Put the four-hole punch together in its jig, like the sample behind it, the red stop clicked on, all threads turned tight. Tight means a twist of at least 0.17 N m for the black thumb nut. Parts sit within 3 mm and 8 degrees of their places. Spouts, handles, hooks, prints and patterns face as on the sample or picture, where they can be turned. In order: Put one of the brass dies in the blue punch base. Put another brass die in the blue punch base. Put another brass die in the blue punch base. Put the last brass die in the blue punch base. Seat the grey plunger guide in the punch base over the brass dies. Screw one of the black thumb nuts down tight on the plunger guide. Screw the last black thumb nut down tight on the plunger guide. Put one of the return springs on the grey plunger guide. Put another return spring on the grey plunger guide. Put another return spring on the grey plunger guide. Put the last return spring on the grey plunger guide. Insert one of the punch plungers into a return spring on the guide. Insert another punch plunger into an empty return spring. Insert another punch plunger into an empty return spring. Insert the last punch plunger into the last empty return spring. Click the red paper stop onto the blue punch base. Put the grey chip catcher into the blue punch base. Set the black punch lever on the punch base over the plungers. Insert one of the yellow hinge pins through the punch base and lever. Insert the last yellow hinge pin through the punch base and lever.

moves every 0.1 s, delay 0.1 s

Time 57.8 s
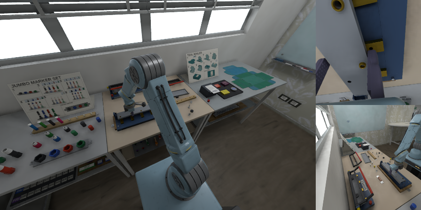C545 R452652375500600500538500408062e490542333 E477546

R514500506
R513501505
R509501504
R504500502
hold
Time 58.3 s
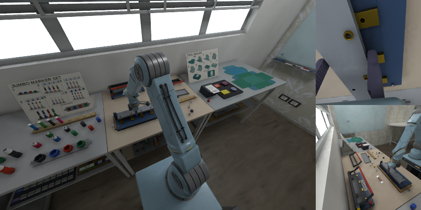C545 R458652377500600500538500408062e493541335 E477546

hold
hold
hold
R499501501500501500483
hold
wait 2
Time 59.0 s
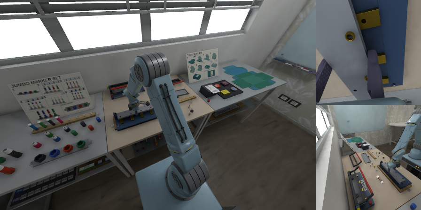C545 R458653377500600500538500407054e493541335 E477546

hold
hold
R500499500
R500494500
R500489500
R501486498
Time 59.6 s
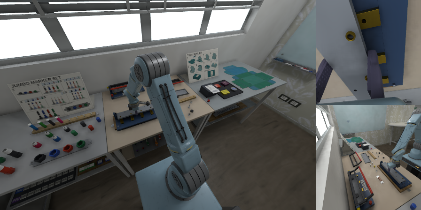C545 R458652377500600499538499407054e493541335 E477546

R502488496
R502492493
R502495493
R501495495
hold
